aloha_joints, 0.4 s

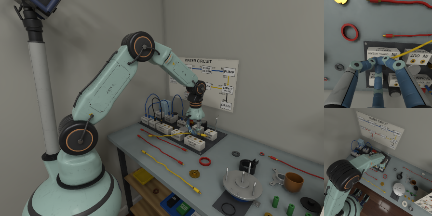R joints 12 31 93 2 49 -76, 507 -112 114, -1 -1 -100, 46 89 -1, 0, tips 0 -6 147, 6 1 145, -9 7 147. Torso joints 274. Base. Camera -154 -593 590, 62 69 -38, 73 -68 -5
[0.209, 0.540, 1.626, 0.028, 0.850, -1.319, 0.00, 0.000, -0.006, 0.147, 0.006, 0.001, 0.145, -0.009, 0.007, 0.147, 0.274, 0.000, 0.000, 0.000]

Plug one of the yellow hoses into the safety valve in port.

[0.268, 0.650, 1.538, 0.040, 0.820, -1.386, 0.16, 0.000, 0.016, 0.133, -0.018, -0.011, 0.126, 0.018, -0.011, 0.125, 0.274, 0.000, 0.000, 0.000]
